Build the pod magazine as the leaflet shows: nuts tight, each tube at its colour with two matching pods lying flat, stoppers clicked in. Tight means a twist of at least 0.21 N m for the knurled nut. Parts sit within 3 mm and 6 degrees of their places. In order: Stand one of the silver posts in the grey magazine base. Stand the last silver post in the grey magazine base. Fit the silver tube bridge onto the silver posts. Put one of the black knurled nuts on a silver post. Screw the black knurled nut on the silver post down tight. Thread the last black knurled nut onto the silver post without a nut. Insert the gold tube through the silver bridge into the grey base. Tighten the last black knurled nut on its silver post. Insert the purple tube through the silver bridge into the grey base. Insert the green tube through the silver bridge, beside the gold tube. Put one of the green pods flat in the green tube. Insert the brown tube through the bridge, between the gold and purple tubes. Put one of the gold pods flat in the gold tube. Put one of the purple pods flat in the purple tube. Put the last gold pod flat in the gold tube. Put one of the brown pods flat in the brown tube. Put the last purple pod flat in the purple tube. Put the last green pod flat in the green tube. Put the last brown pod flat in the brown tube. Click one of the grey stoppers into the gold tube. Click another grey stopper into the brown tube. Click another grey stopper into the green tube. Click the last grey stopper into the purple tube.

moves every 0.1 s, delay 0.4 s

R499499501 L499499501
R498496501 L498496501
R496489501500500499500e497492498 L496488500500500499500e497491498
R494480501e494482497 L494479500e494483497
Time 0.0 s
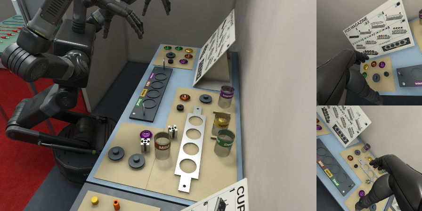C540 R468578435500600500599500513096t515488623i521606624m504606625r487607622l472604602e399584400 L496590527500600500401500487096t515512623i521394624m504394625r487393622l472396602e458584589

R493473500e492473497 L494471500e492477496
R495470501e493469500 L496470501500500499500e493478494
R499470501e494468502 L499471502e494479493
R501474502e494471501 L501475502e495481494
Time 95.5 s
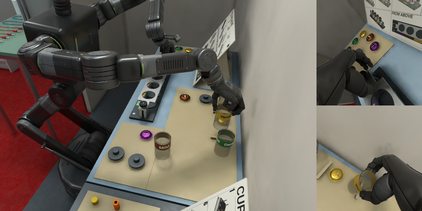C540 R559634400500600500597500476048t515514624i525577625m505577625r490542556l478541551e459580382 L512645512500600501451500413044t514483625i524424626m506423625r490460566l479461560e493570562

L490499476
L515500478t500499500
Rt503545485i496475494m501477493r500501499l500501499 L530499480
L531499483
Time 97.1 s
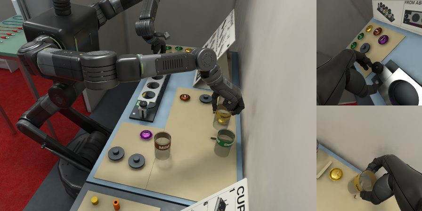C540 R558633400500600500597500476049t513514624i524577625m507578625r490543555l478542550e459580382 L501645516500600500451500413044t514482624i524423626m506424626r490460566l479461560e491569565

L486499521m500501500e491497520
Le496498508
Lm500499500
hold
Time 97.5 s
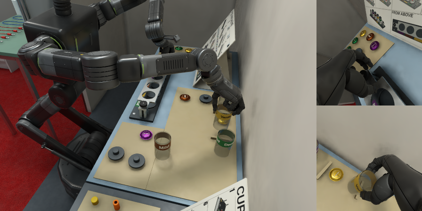C540 R559634400500600500597500476049t513514624i524577625m507578625r490543555l478542550e459581382 L511645511500600500452500412044t515482624i524424626m506423626r490460566l479461560e493570561

hold
L510498504
L516498510
L501498515
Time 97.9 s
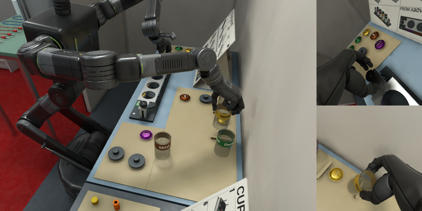C540 R558633400500600500597500476049t515514624i524577625m507577625r490543555l478542550e459580382 L507645517500600500451500413043t515482624i524424626m506424625r490460566l479461560e491569566

L478499515
L464499501
L465499486t494493500e507493479
L489499477e511495473
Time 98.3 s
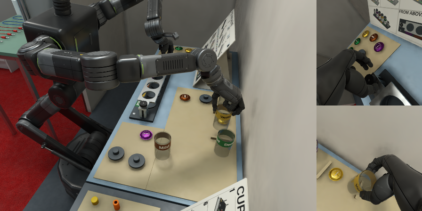C540 R558634400500600500597500476049t515514624i524577625m507577625r490543555l478542550e459580382 L511645518500600500451500413044t515483624i524424626m507423625r490460566l479461560e490570568

L515499478t499499500e509498478
L530499480e508503484
L531499483t500501500e506501486
L522500504i500504499e498501507
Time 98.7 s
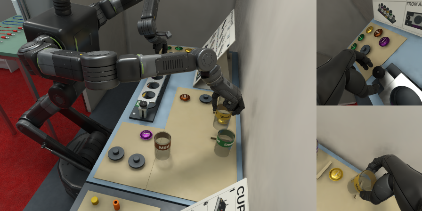C540 R558633400500600500597500476049t515514624i524577625m507577625r490543555l478542550e459580382 L501645518500600500451500413044t515483624i524424626m507423625r490460566l479461560e490569568

L510499527i500501500m500505499
L489499536
L473498526i500499500
L463499503m500500501
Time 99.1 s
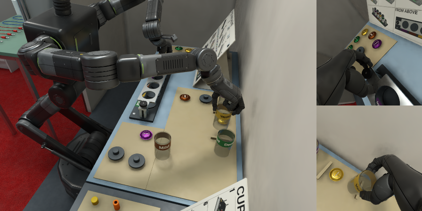C540 R558634400500600500597500476049t515514624i524577625m507577625r490543555l478542550e459581382 L509645511500600500452500412045t514482624i524423626m506419626r490460566l479461560e493569561

L466500484t494492499m500499500
L489500475
L515500478t500499500e509497477
L530499481
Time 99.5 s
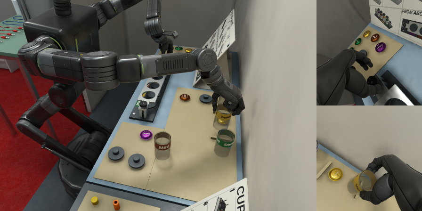C540 R558634400500600500597500476049t515514624i524577625m507577625r490543555l478542550e459580381 L508645521500600499451500413050t520490625i524424626m506424625r490460566l479461560e489570571

L532499483i501506500
L524499503i500504500m501504500
L511499526i500501500m501506500
L490499535m500502500
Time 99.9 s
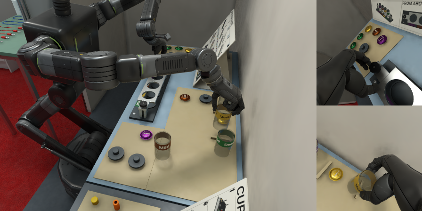C540 R558634400500600500597500476049t515514624i524577625m507577625r490543555l478542550e459581382 L503645515500600501452501412046t515482624i523418625m506423625r490460566l479461560e492569564

L472499526e488500524
L463499503m500499500e499497500
L466499485t493493499m500499500e508495480
L489499475e512497473
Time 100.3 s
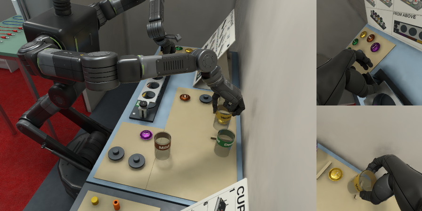C540 R558634399500600500597500476049t515514624i524577625m507577625r490543555l478542550e459580382 L513645515500600500452500413044t515483624i524424625m507424625r490460566l479461560e492570565

L515500477t500499500e510500477
L530499480e507500482
L532499483
L524499504i500505500
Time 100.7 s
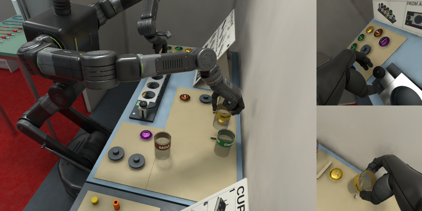C540 R558633400500600500597500476049t515514624i524577625m507577625r490543555l478542550e459580382 L501645519501600500451500413044t515483624i524424625m506424625r490460566l479461560e490569568

Rt506545485m499477492 L511499527i500501500m500506499
L490499535m500502500
L472499525i500499500
L463499503m500499500e499496500
